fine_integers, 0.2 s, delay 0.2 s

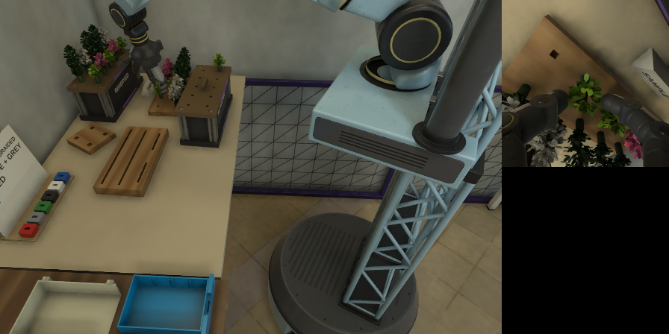R 840 -2 879, -4 -17 -98, 92 -39 3, 36, tips 0 -31 176, 30 125 157, 0 28 178, -30 125 156. Base. Camera 10 777 1521, 35 -62 -70, -87 -49 0
84036,-187,87870,25159,16636,-1901,3588,0,-3092,17581,3034,12477,15697,0,2826,17821,-3034,12535,15634,0,0,0

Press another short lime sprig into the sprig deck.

84051,-174,87550,25155,16633,-1867,1577,0,-2064,17393,3034,12176,15899,0,1405,17445,-3034,12134,16035,-4,0,-1
